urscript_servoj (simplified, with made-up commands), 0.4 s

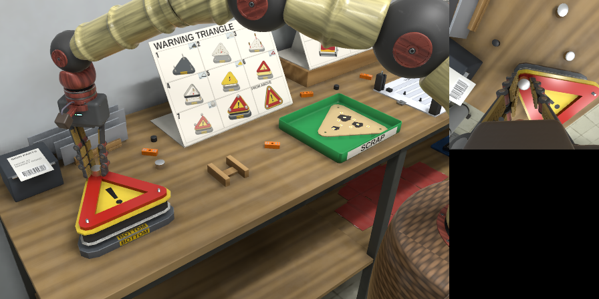R joints -30 57 12 46 0 64 78, 727 412 96, -1 0 -100, -74 -67 0, 24. Torso joints 231. Base. Camera -140 688 709, 67 -50 -55, -60 -80 -1
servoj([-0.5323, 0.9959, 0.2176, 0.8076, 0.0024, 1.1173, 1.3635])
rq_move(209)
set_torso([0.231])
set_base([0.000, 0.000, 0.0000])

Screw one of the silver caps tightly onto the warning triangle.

servoj([-0.5340, 0.9918, 0.2188, 0.8100, -0.0033, 1.1164, 2.2929])
rq_move(220)
set_base([0.000, 0.000, -0.0001])
